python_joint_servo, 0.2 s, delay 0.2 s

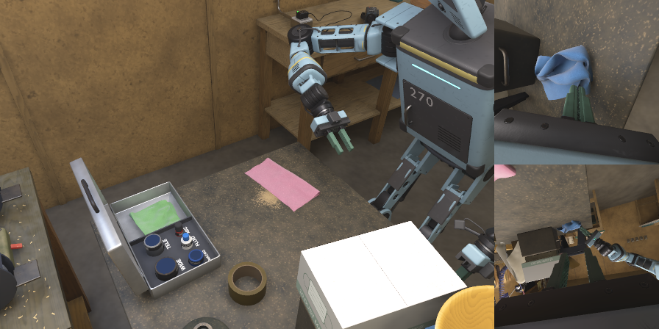R joints 97 56 -95 123 122 -19 126, 412 -51 171, 9 92 -38, -99 10 0, 28. L joints 110 87 -119 126 -145 40 -30, 437 402 50, 60 -6 -80, -80 7 -60, 1. Torso joints 438. Base. Camera 1155 638 930, -38 -66 -65, -87 50 0
right.servo_j([1.699, 0.982, -1.658, 2.141, 2.134, -0.338, 2.201])
right.gripper.move(0.028)
left.servo_j([1.925, 1.525, -2.078, 2.205, -2.534, 0.696, -0.517])
left.gripper.move(0.001)
torso.move(0.438)
base.move(0.000, 0.000, 0.000)

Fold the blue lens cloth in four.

right.servo_j([1.698, 0.981, -1.657, 2.140, 2.135, -0.339, 2.200])
left.servo_j([2.023, 1.496, -1.972, 2.245, -2.183, 0.935, -0.694])
left.gripper.move(0.003)
